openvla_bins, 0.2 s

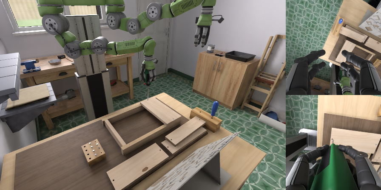R 38 -105 1051, 1 87 50, 69 35 -63, 19, tips 20 -17 144, 18 18 146, -18 16 145, -18 -17 145. L 337 -301 851, 1 86 51, -52 44 -73, 42, tips 18 29 147, 18 -29 147, -18 -29 146, -18 28 146. Base. Camera 700, -1 -86 -52

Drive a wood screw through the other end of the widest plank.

127 132 132 128 128 128 8 128 128 128 128 128 128 128 128 128 128 128 128 128 128 128 128 128 128 85 128 128 128 128 128 128 128 128 128 128 128 128 128 128 128
